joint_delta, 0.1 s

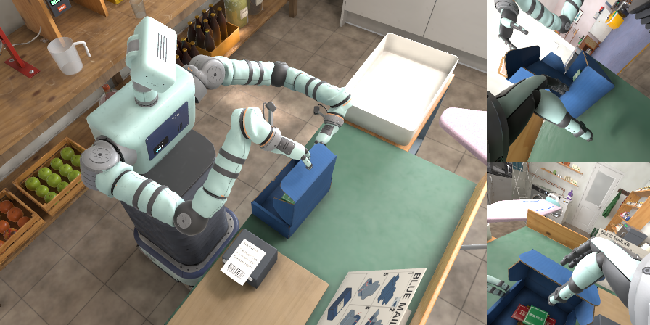R joints 93 15 -34 93 80 -125 122, 541 106 272, 13 40 -91, 99 -4 13, 53, tips 7 -9 103, 19 51 108, -2 61 110. L joints 35 60 -8 91 143 -87 -45, 516 271 64, 18 -42 -89, -9 90 -44, 81, tips 13 10 103, 18 -85 105, 3 -89 105. Torso joints 189. Base. Camera 842 -472 1175, -38 43 -82, 80 60 -6

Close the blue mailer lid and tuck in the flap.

R528478523374542530423501t500500500i500499500m500499500 L501500495500493499501490t500500500i501512502m500500500 B500500500
